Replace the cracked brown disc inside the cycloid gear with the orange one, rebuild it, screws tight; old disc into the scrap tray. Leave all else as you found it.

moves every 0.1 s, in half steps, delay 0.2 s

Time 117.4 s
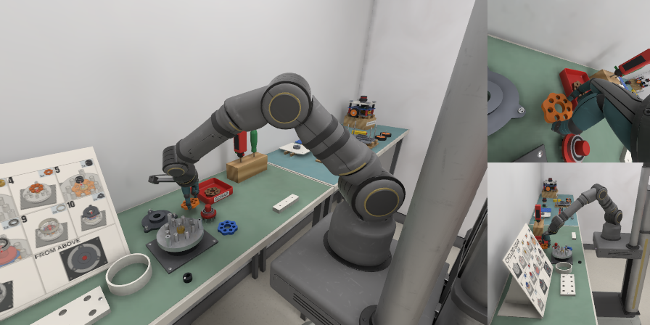C523 R458600414500600500514500599031t512509604i512569605m506538553e522514365

R503534500
R502526501
R502520501t500509499i501491499
R502512501t500503500i500497500
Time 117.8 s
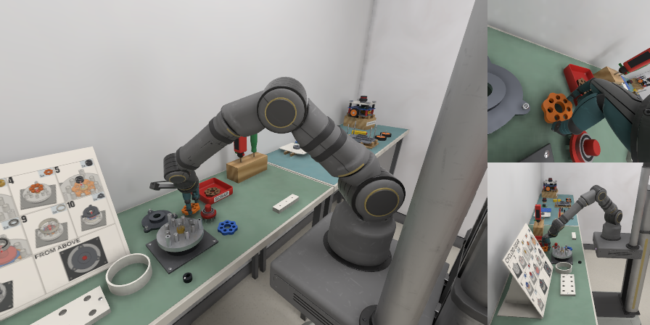C523 R459606414500600500514500599031t512509604i512569605m506538553e520516365

R502506501t500499500i500501500
Rt500499500i500501500
Rt500498500i500502500
Rt500498500i500502500
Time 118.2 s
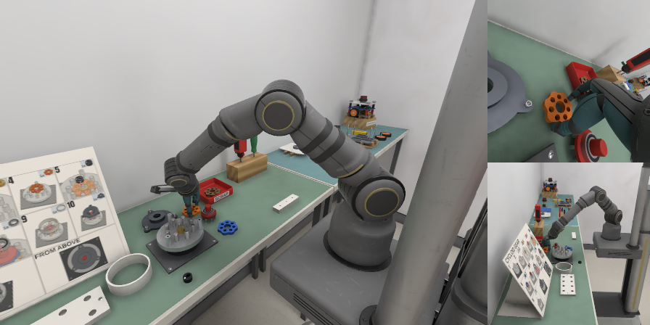C523 R459608414500600500514500599034t512508604i512570605m506538553e519517365

Rt500495500i500506500m500500501
Rt500493500i500508500m500499504
Ri500506500m500498506
Rm500499506
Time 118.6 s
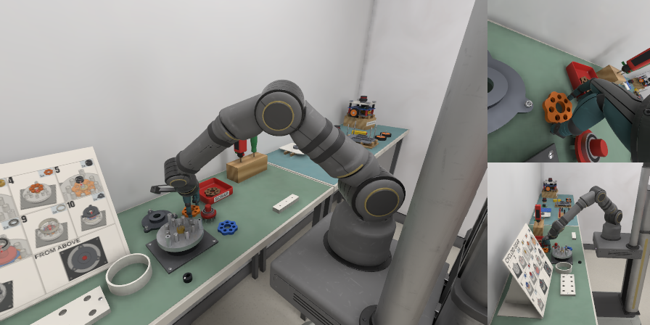C523 R459608414500600500514500599041t512503604i512576605m506538554e519517365

R499500502500498500500m500500505
R496500502500488500500
R492500503500476500500
R489500504500468500500m500500501
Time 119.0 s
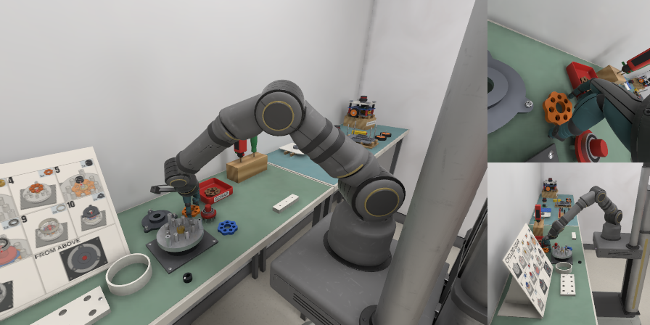C523 R458608414500600500512500599045t512499604i512579605m506536561e519517365

R486500504500466500500
R492500503500476500500
R496500502
R499500502500496500500
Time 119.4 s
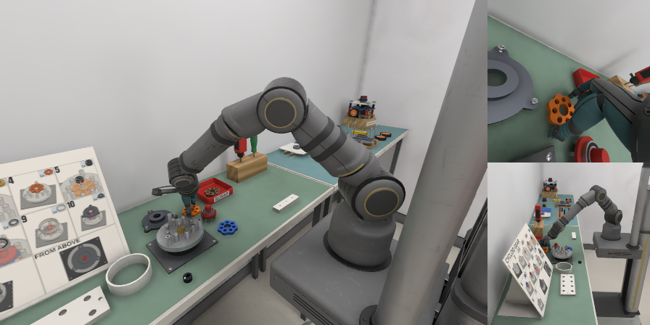C523 R456608414500600500494500600045t512499604i512579605m506536562e520516366

hold
hold
hold
R503498503500498500500
Rt500503500i500497500
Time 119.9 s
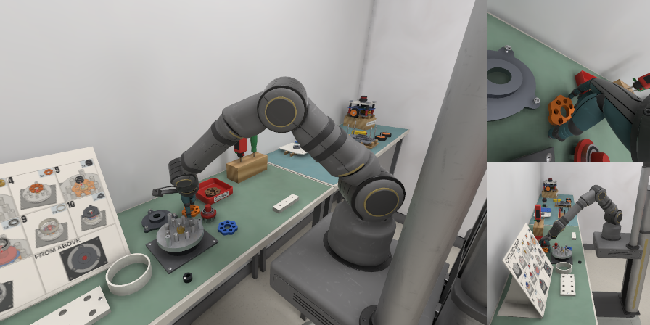C523 R456608415500600500492500600045t512499604i512579605m506536562e520516366

Rt500505500i500495500
Rt500505500i500495500
Rt500505500i500495500
Rt500505500i500495500
